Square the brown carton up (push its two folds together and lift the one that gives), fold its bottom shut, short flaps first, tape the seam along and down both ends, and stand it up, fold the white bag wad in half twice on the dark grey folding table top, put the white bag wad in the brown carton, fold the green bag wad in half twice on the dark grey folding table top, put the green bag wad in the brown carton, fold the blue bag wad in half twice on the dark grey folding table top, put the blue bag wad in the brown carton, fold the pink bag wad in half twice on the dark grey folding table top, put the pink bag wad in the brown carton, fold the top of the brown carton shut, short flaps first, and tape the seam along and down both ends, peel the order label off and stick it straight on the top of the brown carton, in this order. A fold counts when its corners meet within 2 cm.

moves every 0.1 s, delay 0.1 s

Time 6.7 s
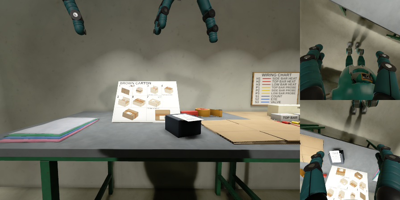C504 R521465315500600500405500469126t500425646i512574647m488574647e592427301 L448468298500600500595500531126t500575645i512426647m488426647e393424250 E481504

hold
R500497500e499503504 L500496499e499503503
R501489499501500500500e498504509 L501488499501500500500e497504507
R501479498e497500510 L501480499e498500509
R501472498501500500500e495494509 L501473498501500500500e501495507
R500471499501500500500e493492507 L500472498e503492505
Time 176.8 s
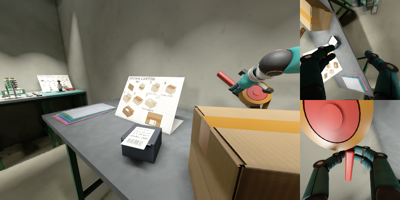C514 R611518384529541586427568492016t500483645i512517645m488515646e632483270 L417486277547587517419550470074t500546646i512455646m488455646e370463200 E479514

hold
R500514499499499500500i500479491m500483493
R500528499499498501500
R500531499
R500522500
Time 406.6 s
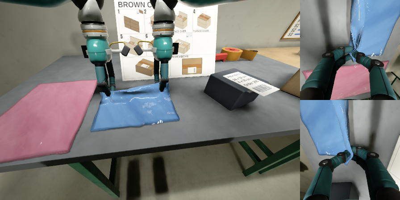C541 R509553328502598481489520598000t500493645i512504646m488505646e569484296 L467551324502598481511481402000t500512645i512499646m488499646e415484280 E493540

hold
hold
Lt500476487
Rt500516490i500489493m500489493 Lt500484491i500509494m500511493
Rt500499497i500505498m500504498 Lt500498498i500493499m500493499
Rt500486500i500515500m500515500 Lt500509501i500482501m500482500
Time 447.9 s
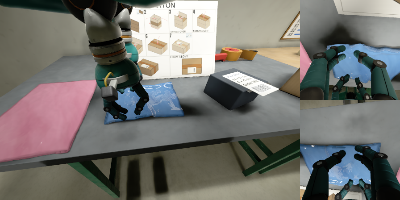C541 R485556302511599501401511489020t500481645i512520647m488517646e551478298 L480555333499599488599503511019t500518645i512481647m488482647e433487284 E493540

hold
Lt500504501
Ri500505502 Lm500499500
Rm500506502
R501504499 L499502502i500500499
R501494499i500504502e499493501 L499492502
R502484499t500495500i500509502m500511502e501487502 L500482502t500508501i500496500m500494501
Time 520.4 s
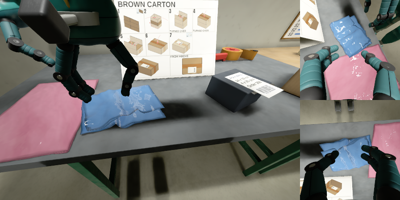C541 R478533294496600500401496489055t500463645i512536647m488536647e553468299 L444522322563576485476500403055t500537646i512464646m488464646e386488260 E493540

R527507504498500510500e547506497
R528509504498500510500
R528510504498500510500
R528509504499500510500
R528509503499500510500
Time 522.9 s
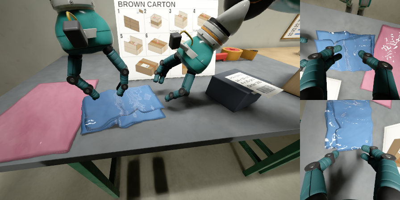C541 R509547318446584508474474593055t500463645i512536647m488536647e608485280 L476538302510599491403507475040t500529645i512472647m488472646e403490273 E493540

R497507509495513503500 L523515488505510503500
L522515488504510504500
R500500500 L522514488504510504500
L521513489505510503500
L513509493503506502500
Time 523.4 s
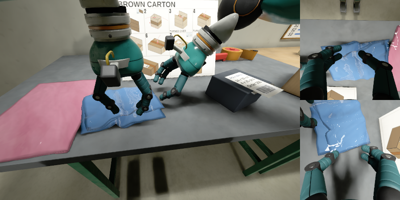C541 R508549322444582511490480597055t500463645i512536647m488536647e607488280 L486546297503600497400503492040t500529645i512472647m488472646e414493276 E493540

hold
hold
hold
R498508498 L501511498500495500500
R496515496 L502520497500491500500
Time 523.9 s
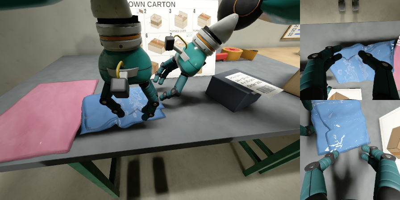C541 R508550322444582512490480597055t500463645i512536647m488536647e607488280 L490548295501600500400501497040t500529645i512472647m488472646e417494277 E493540

R497516497 L501518498500494500500
R499510500 L500510500
R500505500 L501508500
L501508500
L500506500
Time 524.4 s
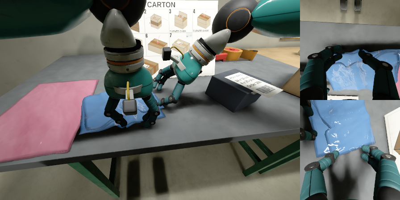C541 R507555321444582511490480597054t500464645i512536647m488536647e605491280 L490555294501600500401501490040t500530645i512472646m488473646e417499276 E493540

R500504501t500498501 Lt500499501
Lt500498500i500502500m500501500
Lt500495499i500504499m500503500
Rt500497501 Lt500491498i500507498m500506499
Li500506499
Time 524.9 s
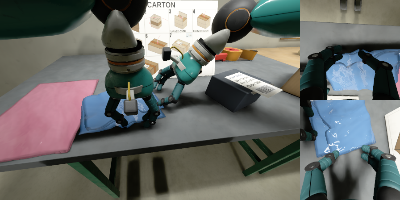C541 R507555321444582511490481598054t500464645i512536647m488536647e605491280 L491556294501600500401501490036t500527644i512474646m488475645e418499276 E493540

Lt500496500m500504500
Rt500496501 Lt500500501i500501501
Lt500502502m500500502
Lt500503502i500499501m500499502
R500503500
R500502499501501499500t500496501
R501502494501502499500
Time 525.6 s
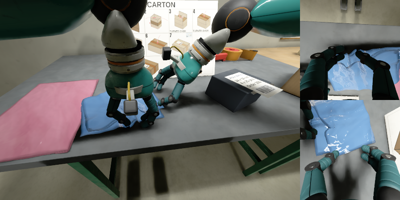C541 R507555321444582511490480598055t500464645i512536647m488536647e605491280 L491556294501600500401501490026t500522644i512478646m488479645e418499276 E493540

R502502489501502500500
R504502488501503500500
R504502488500503500500t500495501e507498495
R503503488500503500500
R503503487500503500500t500495500
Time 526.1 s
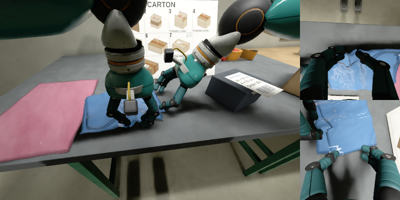C541 R508554316445582514494480598055t500463646i512536647m488536647e608491278 L491556294501600500401501490026t500522644i512478646m488479645e418499276 E493540

R504503487500503499500
R504503489500502499500
hold
Lt500503501
R501502499
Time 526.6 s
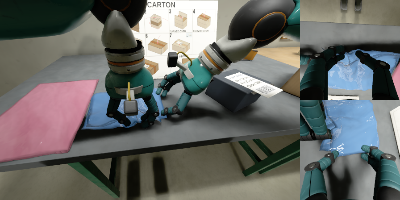C541 R509555311445582516498480598055t500463645i512536647m488536647e611492276 L491556294501600500401501490026t500522644i512478646m488479645e418499276 E493540

hold
hold
R498503507500499500500
R497503515500497500500
R496503519500496499500t500499500
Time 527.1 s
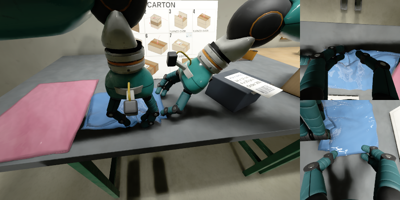C541 R509554312445582515497480598059t500459645i512536647m488536647e610491276 L491556294501600501401501490026t500522644i512478646m488479645e418499276 E493540

R496503519501496499500t500502500
R496503519501496500500t500503500
R496502518501497500500t500504501
R499495512t500504501
R502487505t500504500
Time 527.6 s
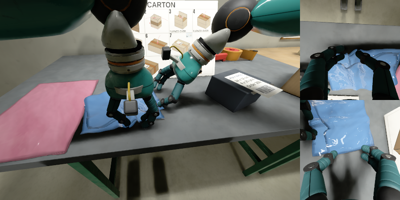C541 R507555321444582511491480598059t500460646i512536647m488536647e605491280 L491556294501600501401501490026t500522644i512478646m488479645e418499276 E493540

R504481502
R507479501t500501499e507484500
R514476499
R522472497
R526471496
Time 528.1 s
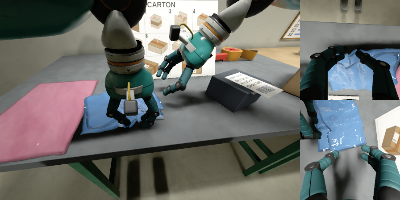C541 R512543321445582512491479597055t500463645i512536647m488536647e609484280 L491556294501600500401501490026t500522644i512478646m488479645e418499275 E493540

R527471497500499500500
R528471497
R526473497
R515484498
R505495499
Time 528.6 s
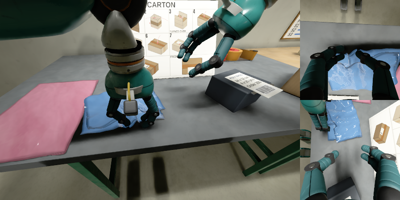C541 R526528319444582512490479597055t500463645i512536647m488536647e620472271 L491556294501600500401501490026t500522644i512478646m488479645e418499276 E493540

hold
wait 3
R500501501
R500501502
hold
hold
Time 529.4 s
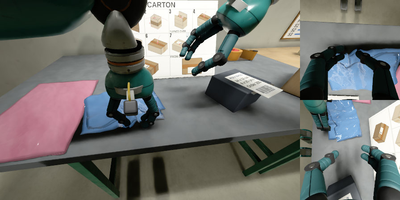C541 R527527320444582512490479597055t500463645i512536647m488536647e621471271 L491556294501600500401501490026t500522644i512478646m488479645e418499276 E493540

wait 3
L498504499t500497500i500504500m500503500
Lt500488497i500511497m500509498
Lt500480492i500518494m500516495
L499504500t500479491i500518493m500517494
L499503500t500485493i500514495m500514495
Lt500490497i500509498m500511497
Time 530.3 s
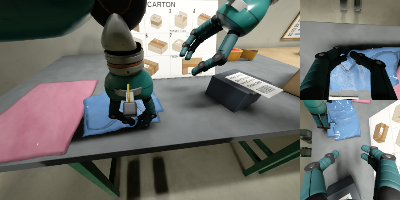C541 R527527320444582512490479597055t500463645i512536647m488536647e621471270 L490556294501600500401501490000t500505638i512493641m488491642e418499275 E493540

L499503500m500512497
Lt500491497i500507498m500513496
L499504499t500490496i500508497m500514495
Lt500489495i500509496
Li500510496m500515494
hold
hold
Lt500488494
hold
Li500510495m500516493
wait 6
L499496500
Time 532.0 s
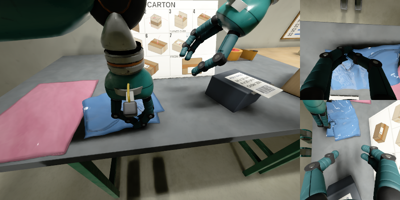C541 R527527320444582512490479597055t500463645i512536647m488536647e621471271 L491556294502600501401502490000t500502640i512498642m488493644e417499275 E493540

L498492501
L499489502t500487493m500516493
L500486502500499500500i500511495
L502481504m500516492
L503477506m500517492
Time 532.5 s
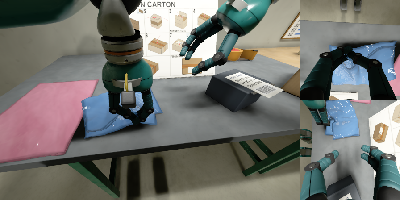C541 R527527320444582512490479597055t500463645i512536647m488536647e621471270 L490551295501600500401501489000t500502640i512498643m488493645e417497276 E493540

L503475507t500486492
L503475507
L503475508i500511494
L504475509
L503474510500503500500i500512494e505479508
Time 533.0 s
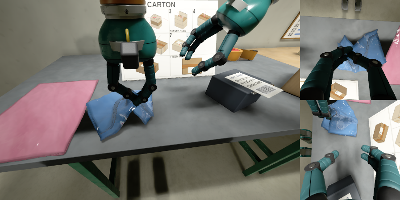C541 R527527320444582512490479597055t500463645i512536647m488536647e621471270 L492538298501600500401501489000t500502640i512498643m488494645e420490280 E493540

L503473511500505500500e503470509
L503472512500505500500e504470508
L503471513500505500500t500486492
L502472512499505500500m500517491
L502473512500505500500e505478504
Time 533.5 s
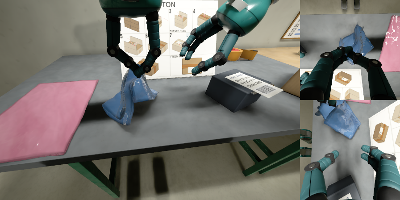C541 R527527320444582512490479597055t500463645i512536647m488536647e621471270 L493525304501600500400501495000t500502640i512499643m488494645e422476284 E493540

L501477510500503500500e503473503
L501480509500501500500e503478502
L501482508e504486502
L501483507
L501483507
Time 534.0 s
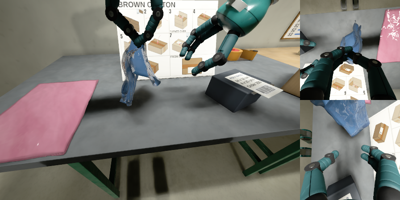C541 R527527320444582512490479597055t500463645i512536647m488536647e621471271 L494511310501600500400501501000t500502640i512499643m488494645e425465285 E493540

L501484507e503485500
L500491504e501487500
hold
hold
hold
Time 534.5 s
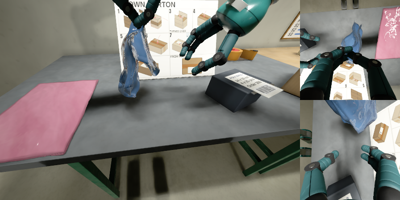C541 R527527320444582512490479597055t500463645i512536647m488536647e621471271 L495504312501600500400501501000t500502640i512499643m488494645e426460286 E493540

hold
hold
hold
L500500500
hold
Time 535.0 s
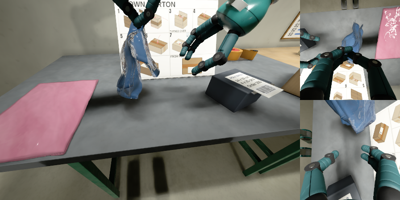C541 R527527320444582512490479597055t500463645i512536647m488536647e621471271 L495504312501600500400501501000t500502640i512499643m488494645e426460286 E493540

hold
hold
hold
hold
hold
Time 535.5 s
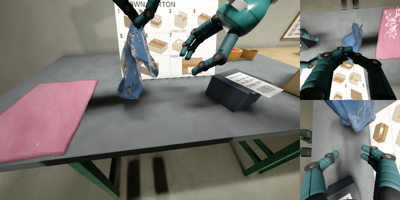C541 R527527320444582512490479597055t500463645i512536647m488536647e621471271 L495504312501600500400501501000t500502640i512499643m488494645e426460286 E493540

hold
hold
hold
hold
hold
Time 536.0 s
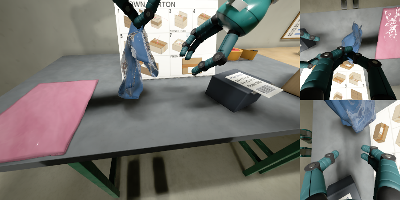C541 R527527320444582512490479597055t500463645i512536647m488536647e621471271 L495504312501600500400501501000t500502640i512499643m488494645e426460286 E493540

hold
hold
L486500507
L472500515
L465501518
L465501518
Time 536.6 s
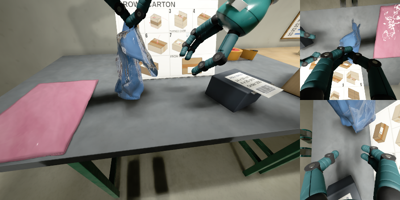C541 R527527320444582512490479597055t500463645i512536647m488536647e621471271 L489504315501600500400501501000t500502640i512499643m488494645e422460285 E493540

L466501518
L469501517
L478505512
L490509505
L505515497
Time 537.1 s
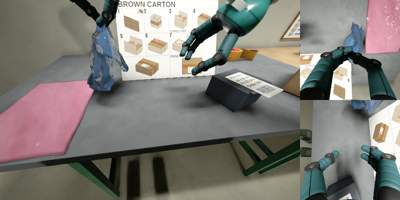C541 R527527320444582512490479597055t500463645i512536647m488536647e621471270 L473505325501600500400501501000t500502640i512499643m488494645e413461282 E493540

L516518492
L521520489
L522520489
L521521488
L520520488
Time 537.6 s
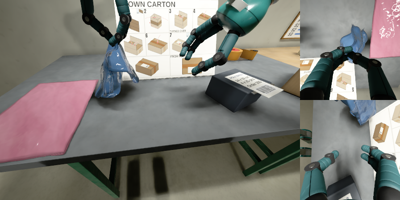C541 R527527320444582512490479597055t500463645i512536647m488536647e621471271 L480515321501600500400501501000t500502640i512499643m488494645e416467283 E493540

L519520487
L519520487
L519520486e510508502
L518520486
L515519487
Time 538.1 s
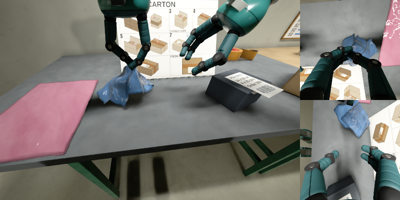C541 R527527320444582512490479597055t500463645i512536647m488536647e621471271 L490526313501600500400501501000t500502640i512499643m488494645e421473284 E493540

L512518487
L508516488
L506515488
L505515489
L504515489
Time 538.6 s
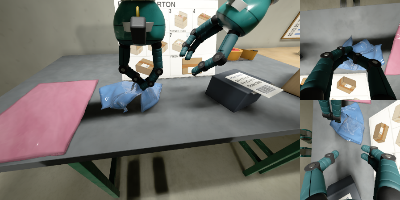C541 R527527320444582512490479597055t500463645i512536647m488536647e621471270 L496536306501600500400501501000t500502640i512499643m488494645e424478284 E493540

L504515488
L504514490
L503509493
hold
hold
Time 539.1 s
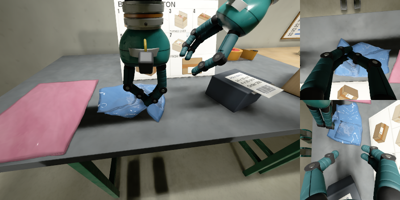C541 R527527320444582512490479597055t500463645i512536647m488536647e621471271 L498543301501600500400501501000t500502640i512499643m488494645e425483283 E493540

hold
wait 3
L504506496
L508513491
L509517488
L509516488
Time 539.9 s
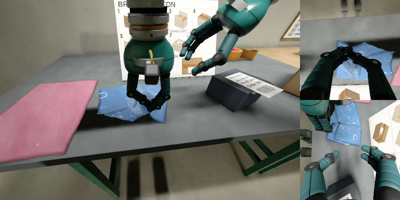C541 R527527320444582512490479597055t500463645i512536647m488536647e621471271 L500546299501600500400501501000t500502640i512499643m488494645e426485283 E493540

L508514490
L506511491
L505511492
L504511493
L502506496t500494497i500504497m500509495
